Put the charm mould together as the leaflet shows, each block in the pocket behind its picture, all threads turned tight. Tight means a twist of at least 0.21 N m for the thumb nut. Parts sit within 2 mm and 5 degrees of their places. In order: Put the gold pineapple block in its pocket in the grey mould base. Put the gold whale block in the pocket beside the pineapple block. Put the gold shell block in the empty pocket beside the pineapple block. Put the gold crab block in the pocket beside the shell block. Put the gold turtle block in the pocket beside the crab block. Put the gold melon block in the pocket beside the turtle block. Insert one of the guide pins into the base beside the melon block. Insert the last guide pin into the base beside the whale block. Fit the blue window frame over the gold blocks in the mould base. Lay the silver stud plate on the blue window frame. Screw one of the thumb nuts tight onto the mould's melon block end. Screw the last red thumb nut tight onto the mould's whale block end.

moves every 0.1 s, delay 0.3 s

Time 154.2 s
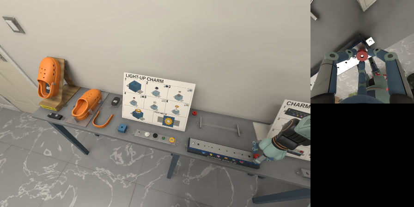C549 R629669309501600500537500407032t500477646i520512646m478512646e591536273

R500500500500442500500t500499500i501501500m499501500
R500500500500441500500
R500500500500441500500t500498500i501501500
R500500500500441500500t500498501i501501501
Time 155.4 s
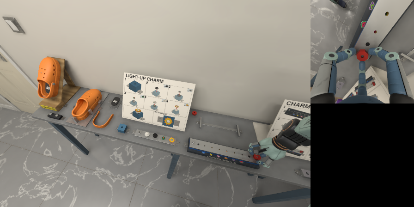C549 R629669309500600500518500598037t500474647i523513647m477513646e591536273

R500500500500441500500
R500500500500441500500
R500500500500442500500
R500500500500441500500
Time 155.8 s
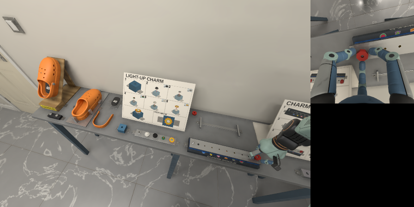C549 R629669309500600500435500576037t500474647i523513647m477513646e591536273

R500500500500440500500
R499500500500445500500
R499500500500467500500
R500500500500489500500
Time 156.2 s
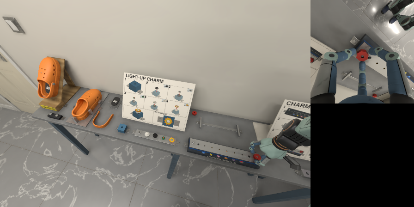C549 R629669309500600500401500485037t500474647i523513647m477513646e591537273

hold
hold
R500500500500502499500t500505500i496498500m504498500
R500500500500504499500
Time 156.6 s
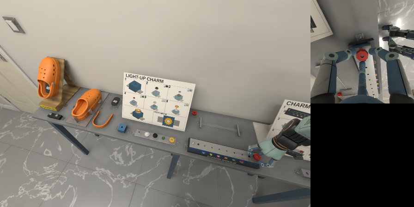C549 R629669309500600500415500447037t500474647i523513647m477513646e591537273

R500500500500504500500t500505500i496498500m504498500
R500500500500508500500t500501500i496498500m504497500
R500500500500528500500t500504498i495497498m504497498
R500500500500548500500t500508497i491495496m508495496
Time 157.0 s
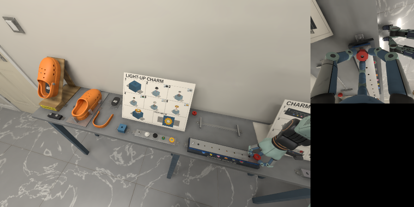C549 R629669309501600500414501449031t500477647i521512647m479512646e591536273

R500500500500557500500t500511495i487494493m511493493
R500500500500559500500t500512495i485493492m513492493
R500499500500559500500t500512494i483493491m514490492
R500499500500559500500t500514494i482492491m516489491
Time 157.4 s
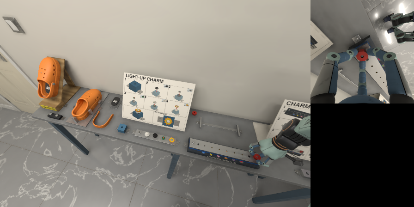C549 R629669309500600500401500487027t500479646i519510646m482511646e591537273

R500499500500559500500
R500499500500559500500t500513494
R500499501500559500500
R500499501500558500500
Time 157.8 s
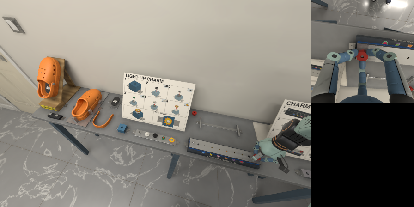C549 R629669309500600500429500570025t500480646i518510646m482511646e591537273

R500499500500560499500
R500499500500560499500
R500499500500560500500
R501499500500558500500i482493491
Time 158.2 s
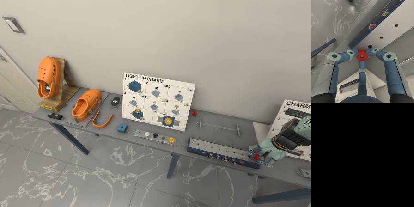C549 R629669309500600500520500598025t500480646i518509646m482511646e591537273

R501499500500559500500
R500499500501559500500
R500499499501558499500
R500499499500560499500
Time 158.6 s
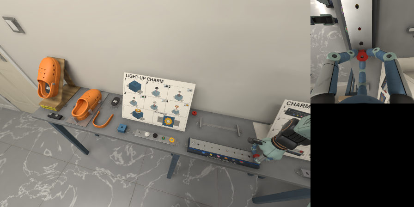C549 R629669309500600499584500555025t500480646i518509646m483511646e591537273

R500499500500558500500
R500499499500558500500
R500499499500560500500
R500499499500559500500
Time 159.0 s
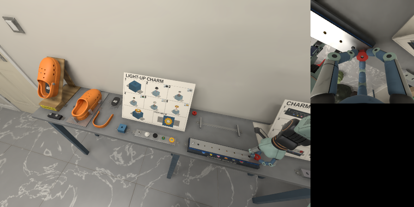C549 R629669309500600500595500468025t500480646i518510646m482511646e591537273

R500499499500559500500
R499499500500558500500i482494491
R499499500500558500500
R499499500500555500500
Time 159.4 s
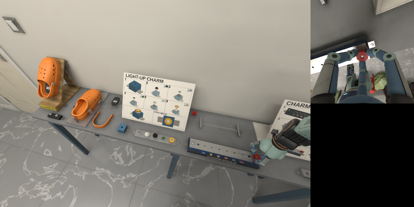C549 R629669309500600500534500406025t500480646i518510646m482511646e591537273

R499499500499534500500
R499499500499514500500
hold
hold
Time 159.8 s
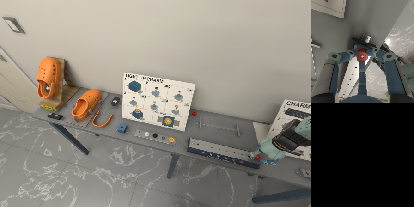C549 R629669309500600501450500413025t500480646i518510646m482511646e591537273

R499499500500495500500t500510496i486495494m513491494
R499499500500488500500t500503499i495498498m504497498
R499499500500469500500t500499500i501500500m499501500
R499499500500450500500t500497500i503501500m498502500
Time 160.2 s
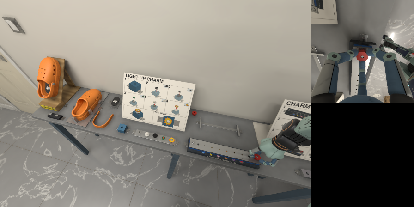C549 R629669309500600500440500420025t500480646i518510646m482511646e591537273

R499500500500442500500t500497500i503501500m498502500
R499500500500440500500
R500500500500441500500
R501500500500441500500t500499500
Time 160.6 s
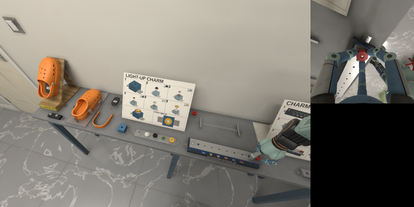C549 R629669309500600500479500402029t500478646i519511646m480511646e591537273

R500500500500442500500t500499500i501501500
R500500500500442500500t500498500m499501500
R500499500500442501500
R500500500500442501500m499501500
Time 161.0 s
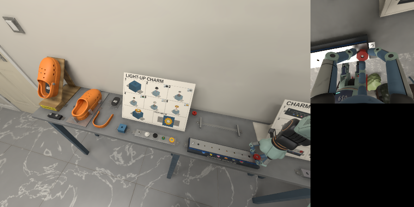C549 R629669309500600500565500424033t500476646i521512646m479512646e591537273

R500500500500441500500i501500500
R500500500500440500500m499500500
R500500500500442500500
R501500500500442500500
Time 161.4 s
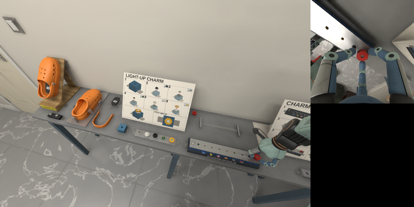C549 R629669309500600500600500501036t500474646i522513646m478513646e591537273

R500500500500440500500
R500500500500442500500
R500500500500441500500
R500500500500440500500
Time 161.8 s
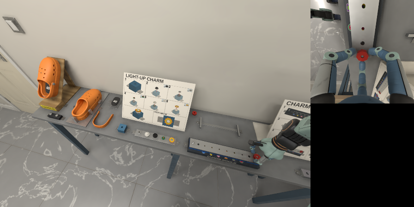C549 R629669309500600500560500580037t500474646i523513646m477513646e591537273

R500500500500441500500
R500500500500442500500
R500500500500441500500
R500500500500442500500
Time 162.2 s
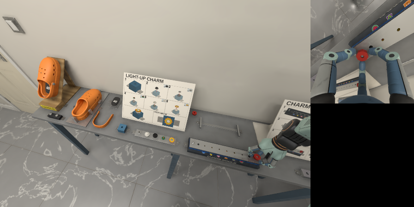C549 R629669309500600500465500594037t500474646i523513646m477513646e591537273

R500500500500441500500
R500500500500441500500
R500500500500442500500
R500500500500445500500
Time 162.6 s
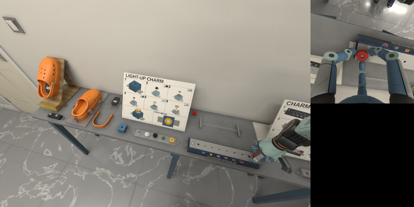C549 R629669309500600500409500542037t500474646i523513646m477513646e591537273

R500500500500465500500
R500500500500487500500
hold
hold
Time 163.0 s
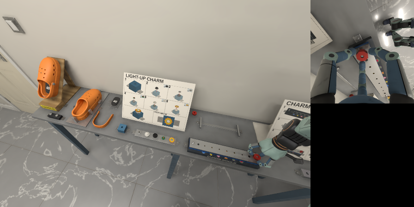C549 R629669309500600500410500457037t500474646i523513646m477513646e591537273

R500500500500502500500t500505500i496498500m504498500
R500500500500504500500
R500500500500505500500
R500500500500508500500t500499500i496498500m504498500
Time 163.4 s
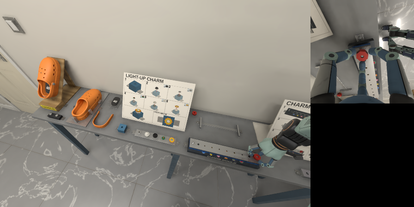C549 R629669309500600500415500447036t500474646i523513646m477513646e591537273

R500500500500527499500t500503499i497498499m503498499
R500500500500548499500t500507497i492496496m508495496
R500500500500557500500t500510496i489495494m510493494
R500500500500558500500t500510496i487495494m512492494
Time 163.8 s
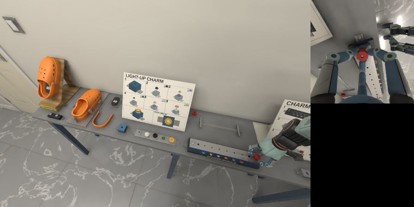C549 R629669309500600500411500454029t500477647i520511647m481511646e591537273

R500500500500559500500t500511495i486494493m513491493
R500499500500559500500t500512495i484493492m515490492
R500499500500559500500t500513494i482492491m517489490
R500499501500559500500
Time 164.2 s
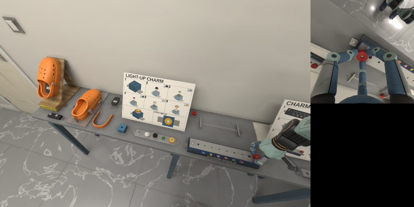C549 R629669309500600500405500532025t500480646i519509646m482511646e591537273

R500499501500559500500
R501499500500559500500i483493491
R501499500500559500500
R500499500500560500500
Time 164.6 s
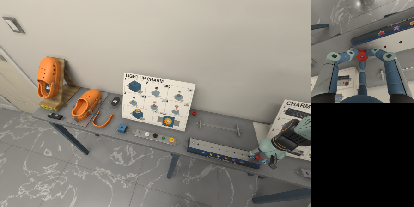C549 R629669309500600500466500594025t500480646i518508645m483512646e591537273

R500499500500559499500
R501499500500559499500
R501499499500559500500
R500499499501558500500i482494491m516489491
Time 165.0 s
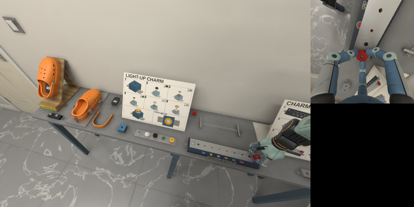C549 R629669309500600500562500579025t500480646i518508645m483512645e591537273

R500499499500560500500
R500499499500559500500
R500499499500559500500
R500499499500560500500
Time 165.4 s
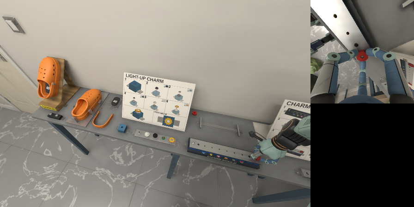C549 R629669309500600500599500512025t500480646i518508645m483512645e591537273

R500500499500560500500
R500499499500558500500
R499499499500559500500
R499500499500559500500
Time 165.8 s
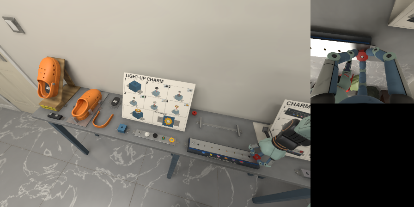C549 R629669309500600500563500423025t500480646i518509645m483511645e591537273

R499499499499558500500i482495491
R499499500499555500500
R499500500500535500500
R499499500500513500500
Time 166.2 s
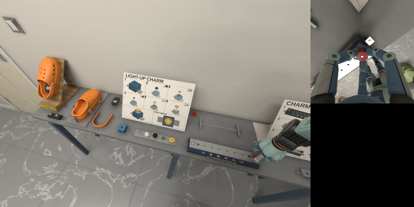C549 R629669309500600501490501400025t500480646i518509645m483511645e591537273

R499499500
R499499500500500500500
hold
hold
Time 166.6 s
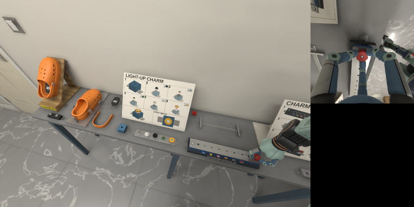C549 R629669309500600500440500420025t500480646i518509645m482511646e591537273

R499499500500496500500t500507497i491497496m509494496
R499499500500488500500t500501500i499500500m501500500
R499499500500469500500t500498500i502501500m498501500
R499500500500451500500t500497500i503501500m498502500
R499500500500443500500
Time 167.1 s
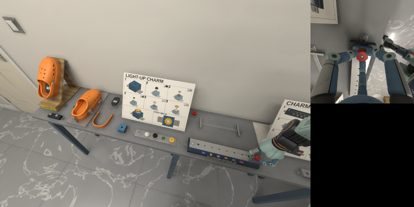C549 R629669309500600500442500419025t500480646i518509645m482511646e591537273

R500500500500441500500
R500500500500441500500t500499500
R500500500500442500500
R500500500500441500500i500501500m499500500
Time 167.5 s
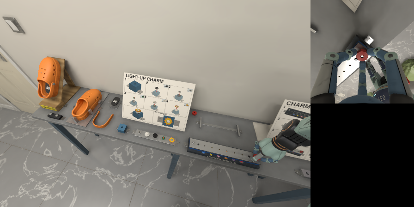C549 R629669309500600500514500401031t500477646i521511646m480513646e591537273

R500500500500442500500t500499500i501501500
R500500500500442500500i501502500m498500500
R500500500500441500500t500499500
R500500500500440500500i501501501
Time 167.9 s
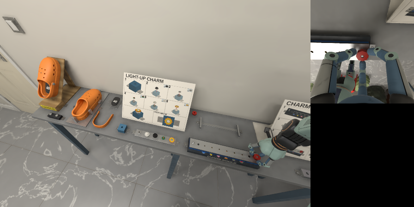C549 R629669309500600500580500440032t500476646i521511646m480513646e591537273

R500500500500442500500t500499501i501501501
R501500500500442500500
R501500500499441500500
R500500500499441500500
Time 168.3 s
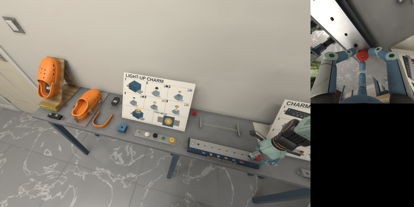C549 R629669309500600500594499535035t500475646i523513646m478513646e591537273

R499500500500441501500
R500500500500442501500
R500500500500441500500
R500500500500441500500
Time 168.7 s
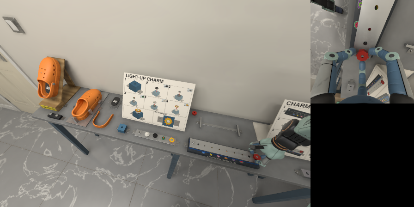C549 R629669309500600500531500595036t500474647i523513647m478513646e591537273

R500500500500441500500
R500500500500442500500
R500500500500442500500
R500500500500441500500
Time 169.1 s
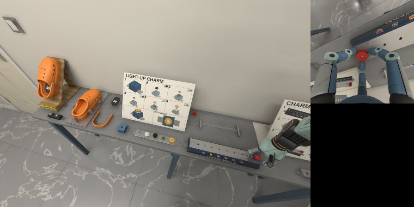C549 R629669309500600500454500589036t500474647i523513647m478513646e591537273

R500500500500443500500
R500500500500443500500
R500500500500448500500
R500500500500468500500
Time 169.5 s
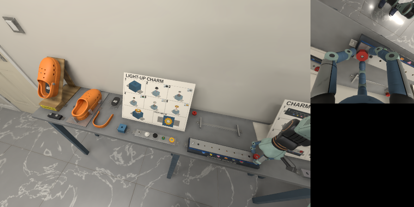C549 R629669309500600500402500520036t500474647i523513647m478513646e591537273

R500500500500489500500
hold
hold
R500500500500503500500t500506500i496498500m504497501
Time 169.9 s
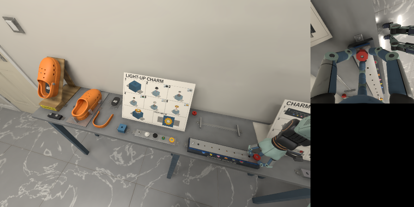C549 R629669309500600500413500451036t500474647i523513647m478513646e591537273

R500500500500505500500m508495501
R500500500500505500500t500506499i496498500m504498500
R500500500500508500500t500501499i496497500m505497499
R500500500500527500500i495497500m501499499
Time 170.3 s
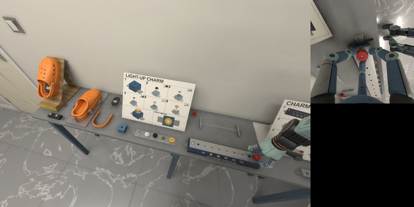C549 R629669309500600500413500452035t500475647i523513647m478513646e591537273

R500500500500548500500t500507497i493497497m508494496
R500500500500557500500t500513495i486494493m515490492
R500500500500559500500t500517493i481491489m521486488
R500500500500559500500
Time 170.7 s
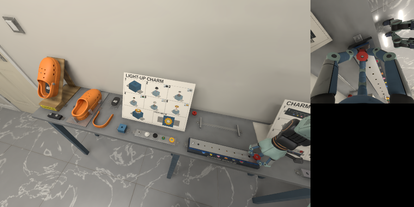C549 R629669309500600500402500481028t500478647i519510647m482511647e591537273

R500500500500559500500i481492490
R500500500500560500500
R500500500500558500500i481493490m519486489
R500500500500558500500
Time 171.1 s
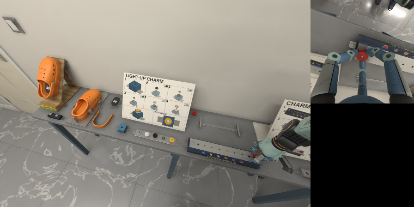C549 R629669309500600500424500565024t500480646i518509646m483511647e591537273

R500500500500560500500
R500500500500560500500
R501500500500558500500
R501499500500559500500
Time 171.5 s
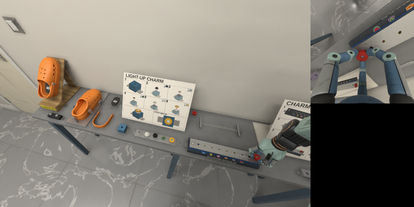C549 R629669309500600500491500600024t500480646i518509646m483511647e591537273

R501499500500559500500i480493489m519485488
R501500500500559500500
R500500499500558500500
R500499499500558500500
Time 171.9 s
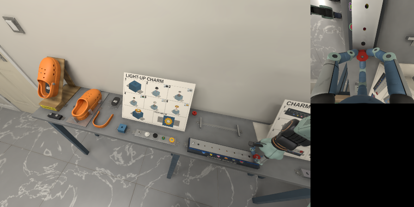C549 R629669309500600500573500568024t500480646i518509646m483511647e591537273

R500499499500556500500
R500499499500549500500i480494490
R500499499500540500500
R500499499500536500500m518484488
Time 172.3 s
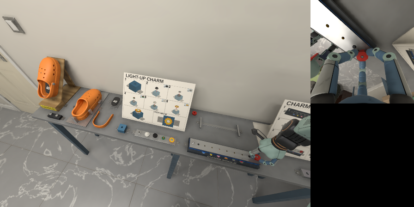C549 R629670309500600500599500486024t500480646i518509646m483511647e591537273

R500499499500535500500i479496489m518483488
R500499499500534499500
R500499500500533499500
R500499500500525500500i477497489m515481488
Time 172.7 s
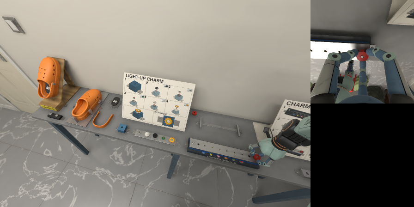C549 R629670309500600500570500429024t500480646i519508646m484512647e592537273

R500499500500517500500
R501499500500513500500m513479489
R501499500500512500500
R501499500500512500500i477497490m512478489
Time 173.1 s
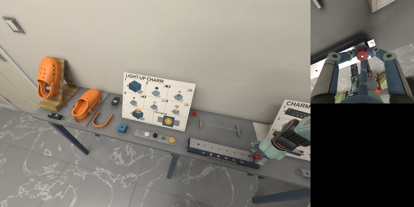C549 R629670309500600500532500405024t500480646i519509646m486513646e592537273

R500500500500496500500
Ri478497490m512477489
R500500500500497500500
hold
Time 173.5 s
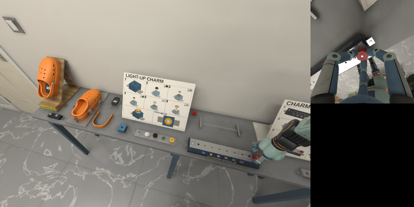C549 R629670309500600500514500401024t500480647i518510646m486513646e592537273

Ri481494490m512477488
Rt500508497i490497496m508490495
R500499500t500501500i500499500m501500500
Rt500498500i502501500m498501500
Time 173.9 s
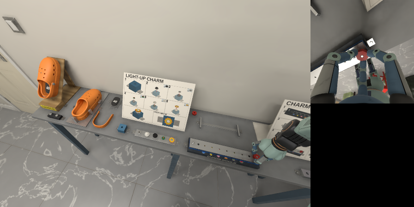C549 R629670309500600500523500403024t500479647i516512646m485512647e591537273

Rt500496500i503502500m496502500
Rt500492499i507504499m491503499
Ri508503500m490502499
Rt500496500i505501501m493501500
Rm497499500
